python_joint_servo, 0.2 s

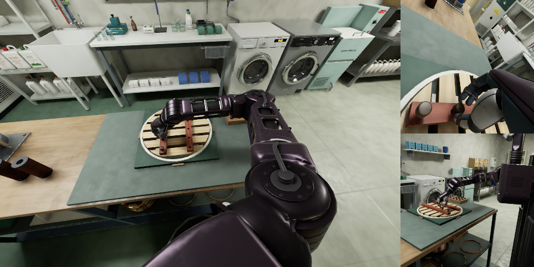R joints 66 55 -78 115 51 -59 42, 500 -138 98, 0 0 -100, 91 41 0, 21, tips 13 22 104, 20 56 106, 5 55 105, -8 36 47, -18 35 43. Torso joints 635. Base. Head -38 52. Camera 110 -49 569, 49 -38 -78, -62 -78 0
arm.servo_j([1.153, 0.952, -1.361, 2.003, 0.883, -1.031, 0.729])
arm.gripper.move(0.021)
arm.move_thumb(0.013, 0.022, 0.104)
arm.move_index(0.020, 0.056, 0.106)
arm.move_middle(0.005, 0.055, 0.105)
arm.move_ring(-0.008, 0.036, 0.047)
arm.move_little(-0.018, 0.035, 0.043)
torso.move(0.635)
base.move(0.000, 0.000, 0.000)
head.move(-0.668, 0.900)

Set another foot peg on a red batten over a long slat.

arm.servo_j([1.176, 0.975, -1.348, 2.011, 0.920, -1.055, 0.718])
arm.gripper.move(0.026)
arm.move_thumb(0.013, 0.020, 0.104)
arm.move_index(0.020, 0.059, 0.105)
arm.move_middle(0.005, 0.058, 0.105)
arm.move_ring(-0.008, 0.034, 0.053)
arm.move_little(-0.017, 0.033, 0.048)
